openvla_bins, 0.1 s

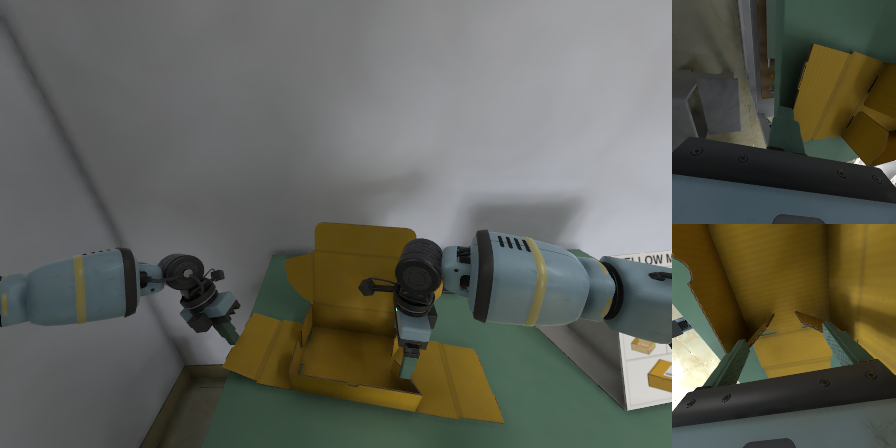R 137 252 466, -1 88 47, 13 -46 88, 97. L -248 275 540, 35 86 38, 93 -25 -29, 0. Base. Camera 529, 0 -89 -46

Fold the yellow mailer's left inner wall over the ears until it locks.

128 128 128 128 128 128 228 134 124 125 127 132 120 0 128 128 128
